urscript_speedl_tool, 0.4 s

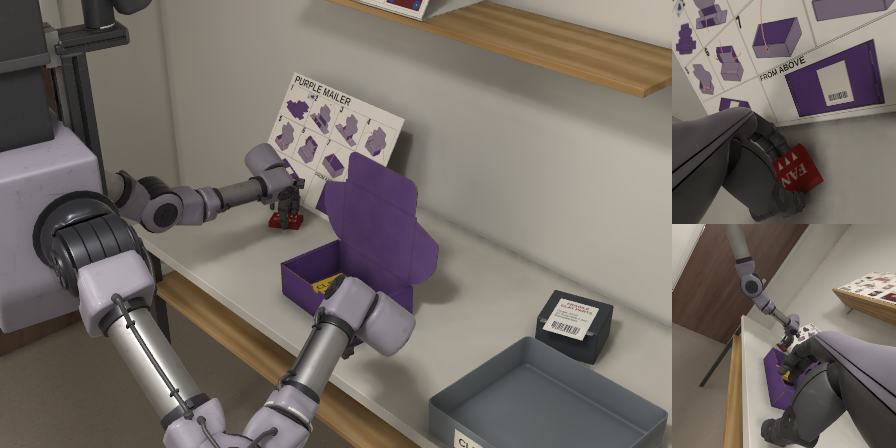R -10 919 1234, -12 91 39, -27 -41 87, 57, tips 15 11 124, 24 83 125, 5 83 125, -14 83 122, -36 84 109. L -135 1094 1945, 0 100 0, -25 0 -97, 44, tips 15 -15 124, 23 -74 125, 5 -75 125, -13 -75 122, -33 -69 109. Base. Camera 1872, -1 50 87, 100 2 0

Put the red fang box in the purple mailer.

speedl(in_tool([0.000, 0.000, 0.000, 0.00, 0.00, 0.00]), a=5) # right
rq_move(103) # right
set_thumb([0.000, 0.000, 0.000]) # right
set_index([0.000, 0.000, 0.000]) # right
set_middle([0.000, 0.000, 0.000]) # right
set_ring([0.000, 0.000, 0.000]) # right
set_little([0.000, 0.000, 0.000]) # right
speedl(in_tool([0.000, 0.000, -0.047, 0.00, 0.00, 0.00]), a=5) # left
rq_move(177) # left
set_thumb([-0.001, -0.003, 0.000]) # left
set_index([0.000, 0.000, 0.000]) # left
set_middle([0.000, 0.000, 0.000]) # left
set_ring([0.000, 0.000, 0.000]) # left
set_little([0.000, 0.000, 0.000]) # left
set_base([0.000, 0.000, 0.000])
